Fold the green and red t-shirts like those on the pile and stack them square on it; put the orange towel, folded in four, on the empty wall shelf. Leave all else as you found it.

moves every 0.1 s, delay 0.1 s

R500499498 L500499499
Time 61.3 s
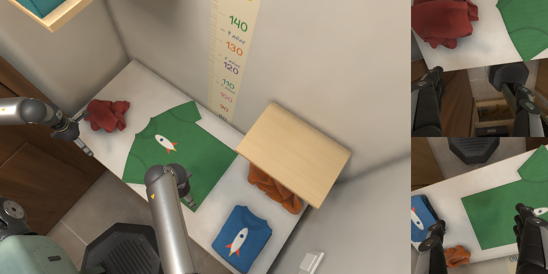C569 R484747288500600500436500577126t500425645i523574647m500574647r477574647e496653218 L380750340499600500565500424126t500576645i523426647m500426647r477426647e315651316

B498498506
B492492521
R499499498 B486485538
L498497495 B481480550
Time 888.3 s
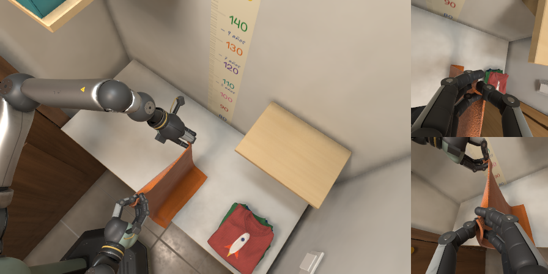C569 R455704274520544588575551458000t500496642i523501644m500513648r477503644e463646142 L492704323550586493573454450000t500503642i523499644m500486648r477499644e384653336

R484516509500498504500 L485516510501500501500
R485516509500498504500 L486516509502501501500
R485516509501497504500 L486516509
R485516508501497504500 L486516510501500501500
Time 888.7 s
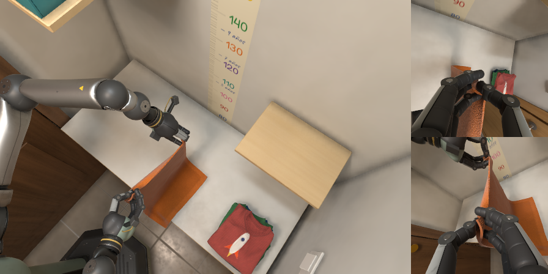C569 R449711279515544588573555460000t500496642i523501644m500513648r477503644e464652148 L487711328549587494573456448000t500503642i523499644m500486648r477499644e379657338

R484517508501498505500 L486516510501500502500
R485517509500498505500e500513515 L486516509502501502500
R485516509500498504500 L486516510
R484516508500499504500 L486516510502500501500
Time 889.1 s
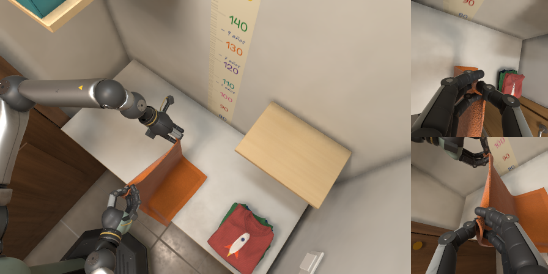C569 R443719283509544589570561463000t500496642i523501644m500513648r477503644e465658153 L481719332546589495573459446000t500503642i523499644m500486648r477499644e374662340

R484516508500499505500 L486516510502500501500
R485517509499499505500 L486516510502500501500
R485516509499499505500 L486516510502500500500
R484516509499498505500 L486516509502500500500
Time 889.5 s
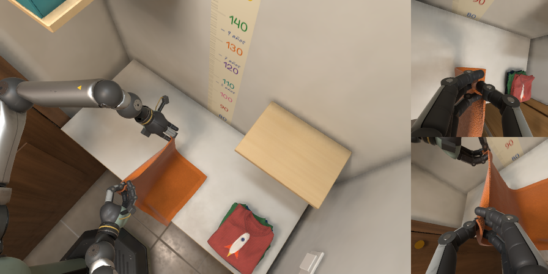C569 R438726288506545589566565463000t500496642i523501644m500513648r477503644e465665159 L475726337544590497573462444000t500503642i523499644m500486648r477499644e370666341

R485516508499498504500 L486516509502500501500
R485516508500499504500 L487516510502500501500
R485517508500499505500 L487516510503501501500
R485516508499499505500 L487515509
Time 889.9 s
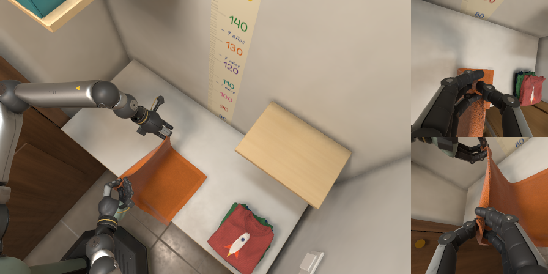C569 R432734293501546589562569463000t500496642i523501644m500513648r477503644e463671165 L469734342543590499573464442000t500503642i523499644m500486648r477499644e365669341

R487513506499499504500 L489512507502500500500
R490509504 L492508505
R494504501500499501500 L496503502
L499500500
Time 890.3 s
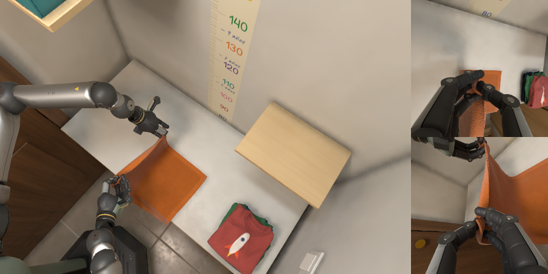C569 R427740296498547588559572463000t500496642i523501644m500514648r477503644e462677169 L465740345542591501573467440000t500503642i523499644m500486648r477499644e361672341

hold
hold
hold
hold
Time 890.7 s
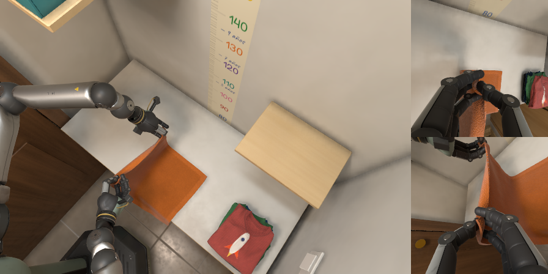C569 R427740296498547588559572463000t500496642i523501644m500514648r477503644e462677169 L464740345542591501573467440000t500503642i523499644m500486648r477499644e360672341

hold
hold
hold
R501500494500502502500 L503499496501499501500
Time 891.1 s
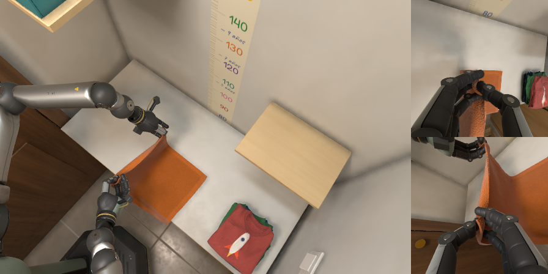C569 R427740296498547588559572463000t500496642i523501644m500514648r477503644e462677169 L464740345542591501573467440000t500503642i523499644m500486648r477499644e360672341

R505502490500505503500 L507501492503499501500
R510503486500508505500 L512502487504499502500e519487498
R513504482500510506500 L515503484505500503500e526484498
R514505482500511507500 L516503483505500503500
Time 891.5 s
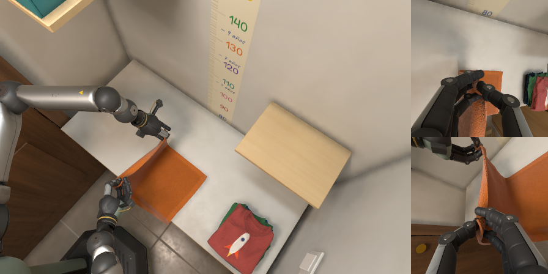C569 R430741293502547588552575459000t500496642i523501644m500514648r477503644e463679166 L467741342540592504574470440000t500503642i523499644m500486648r477499644e365670341

R514507482501512507500 L515507483505499503500
R513508483501512506500 L514508484504499503500
R512509484501511506500 L514509484503499503500
R512511485501510507500 L514510485503499503500
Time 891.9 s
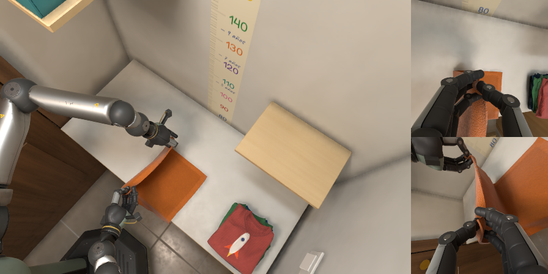C569 R437744286513546588537580452000t500496642i523501644m500514648r477503644e465684159 L474744336535593511576479438000t500502642i523499644m500486648r477499644e377664340

R513513485501510507500 L514512485503500504500
R513514485501510506500 L513513486503500504500
R512515485501511506500 L513514486503500504500
R511515486501511506500 L512515487502500504500
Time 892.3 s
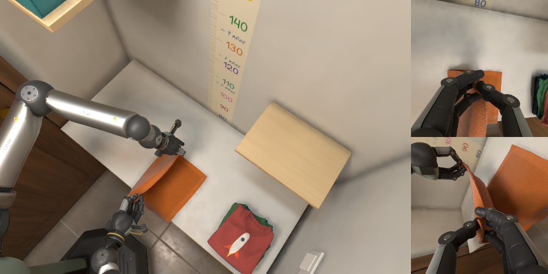C569 R443750280522547586521583449000t500496642i523501644m500514648r477503644e465690154 L480750330529594515577486438000t500502642i523499644m500486648r477499644e390662336

R510516486501510506500 L511515487502500504500
R511516487501510505500 L511516487503499504500
R510516488501510505500 L511516487503499504500
R509516488501510505500 L511516488503500505500
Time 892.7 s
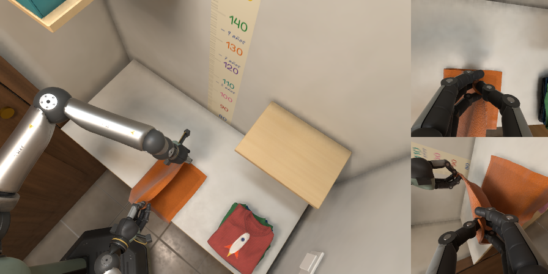C569 R449758275531548582505585448000t500497642i523501644m500514648r477503644e464697150 L486757325523596519578493438000t500502642i523499644m500486648r477499644e403662330

R509517488501511504500 L510517489504499505500
R509518489502511504500 L509518489504499505500
R508518490502511504500 L508518489504499505500
R508519490501511504500 L508519489504499506500
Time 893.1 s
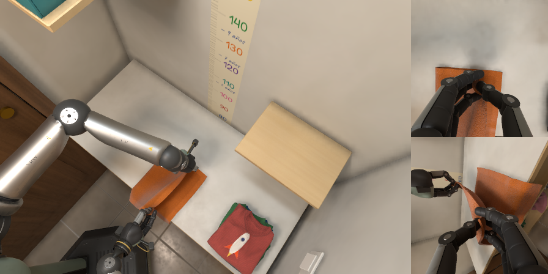C569 R453766270540549577491586450000t500497642i523501644m500514648r477503644e462704148 L491765320515596524579503438000t500502642i523499644m500486648r477499644e416664322

R507520490501511504500 L508519490503499506500e530510472
R506520491502511503500 L508520491504499506500
R505520493503511503500 L507519493504499507500
R504521493503511504500 L506520493504499508500
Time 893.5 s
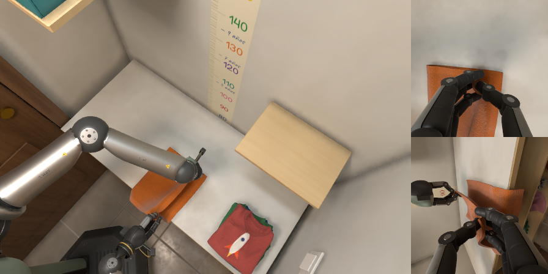C569 R457774266550550571478586455000t500497642i523501644m500514648r477502644e459710149 L495774316506596529579513440000t500502642i523499644m500486649r477499644e428669311

R504521494503511504500 L505520493504499508500
R503517495503509503500 L504516494504499506500i500501500
R501511496502506502500 L502510496503499504500
R500505498501504501500 L500505498
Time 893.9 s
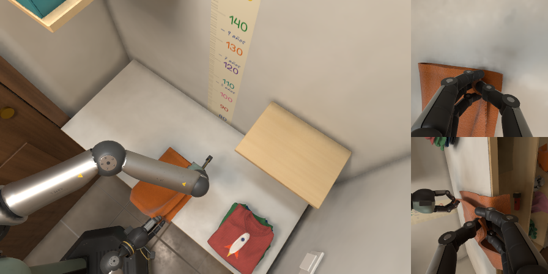C569 R460784264558550565467587463000t500497642i523501644m500514648r477502644e456716152 L497783314494594534578526443000t500502642i523499644m500486649r477499644e438677297

R499501499
L498499499
hold
hold
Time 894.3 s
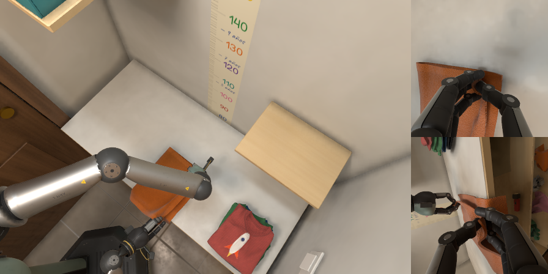C569 R460785263560550563465587465000t500497642i523501644m500514648r477502643e455718153 L497785313492593535578527443000t500502642i523500644m500486649r477499644e440679294

hold
R500499499
L499498498
R500499498
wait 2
